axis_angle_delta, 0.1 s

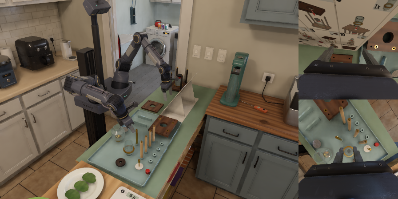R 559 -413 1058, 19 34 -92, 86 -50 0, 31. L 557 101 1020, 21 1 -98, 5 -100 0, 94. Base. Camera 1096 -1184 1817, -41 75 -51, 87 49 2

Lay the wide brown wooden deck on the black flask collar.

right position: 0.0 0.0 0.0
left rotation: -0.98 0.06 0.16 0.1
base: 0.0 -5.5 0.0
